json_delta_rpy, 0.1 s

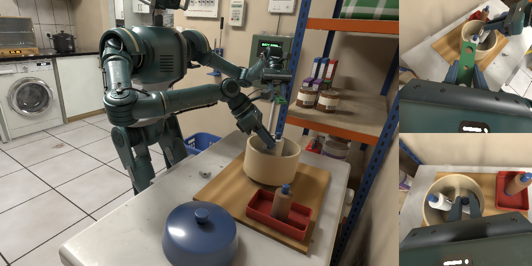R 605 -121 1006, 68 23 -69, 33 -94 0, 17. L 536 108 1082, 41 -58 -70, -82 -58 0, 31. Base. Camera 788 -804 1325, -50 76 -41, 82 57 6

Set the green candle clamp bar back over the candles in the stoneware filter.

{"right": {"grip": 0.00}, "left": {"grip": 0.00}}
